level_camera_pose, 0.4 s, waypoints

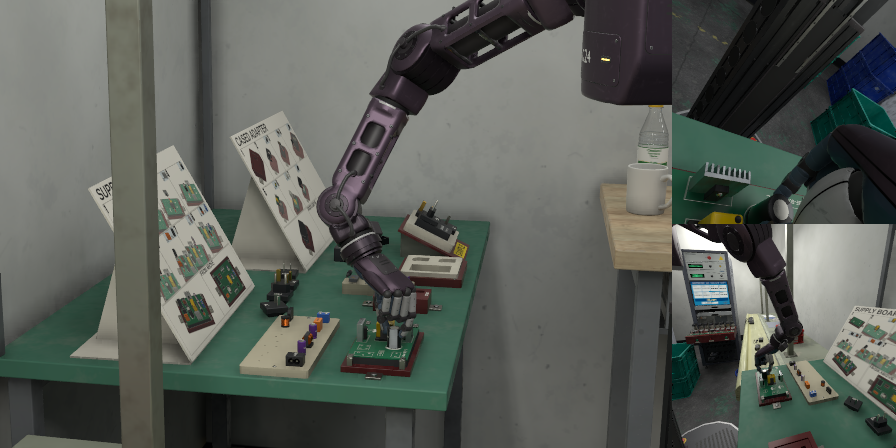R 92 529 1619, 1 100 -1, 77 -1 -64, 8, tips 13 25 104, 13 54 106, 6 37 53, -9 35 47, -18 35 42. Base. Camera 579, 0 22 98, 100 -1 0
R523632655501600499577499436008t500500500i500500500m500500500r500500500l500500500 B500500500

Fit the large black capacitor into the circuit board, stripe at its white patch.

R523632655501600499577499436014t500496500i500504500
